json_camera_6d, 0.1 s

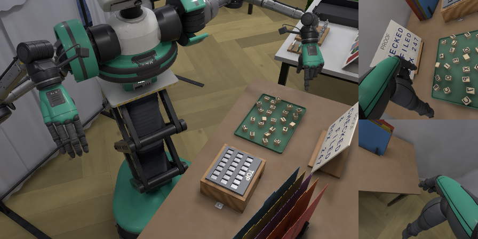R -262 38 822, 5 72 69, 48 59 -65, 96, tips 15 -12 123, 21 106 124, 4 106 125, -13 107 122, -28 104 102. L 485 -159 1261, 5 72 69, -3 -69 72, 67, tips 15 9 124, 15 -101 125, 6 -44 75, -10 -40 66, -21 -39 59. Base. Camera 954, -5 -71 -70
{"right": {"position": [-0.262, 0.038, 0.822], "rotation": [0.878, -0.363, 0.313, 0.477, 0.594, -0.648], "gripper": 0.096, "thumb": [0.015, -0.012, 0.123], "index": [0.021, 0.106, 0.124], "middle": [0.004, 0.106, 0.125], "ring": [-0.013, 0.107, 0.122], "little": [-0.028, 0.104, 0.102]}, "left": {"position": [0.485, -0.159, 1.261], "rotation": [-0.998, 0.054, 0.015, -0.027, -0.694, 0.719], "gripper": 0.067, "thumb": [0.015, 0.009, 0.124], "index": [0.015, -0.101, 0.125], "middle": [0.006, -0.044, 0.075], "ring": [-0.010, -0.040, 0.066], "little": [-0.021, -0.039, 0.059]}, "base": [0.000, 0.000, 0.000]}

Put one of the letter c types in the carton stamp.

{"right": {"position": [-0.262, 0.038, 0.822], "rotation": [0.878, -0.363, 0.313, 0.477, 0.594, -0.648], "gripper": 0.096, "thumb": [0.015, -0.012, 0.123], "index": [0.021, 0.106, 0.124], "middle": [0.004, 0.106, 0.125], "ring": [-0.013, 0.107, 0.122], "little": [-0.028, 0.104, 0.102]}, "left": {"position": [0.469, -0.165, 1.274], "rotation": [-0.985, -0.080, 0.152, 0.164, -0.692, 0.703], "gripper": 0.051, "thumb": [0.015, -0.003, 0.124], "index": [0.015, -0.090, 0.125], "middle": [0.006, -0.044, 0.075], "ring": [-0.010, -0.040, 0.066], "little": [-0.021, -0.039, 0.059]}, "base": [0.000, 0.000, 0.000]}
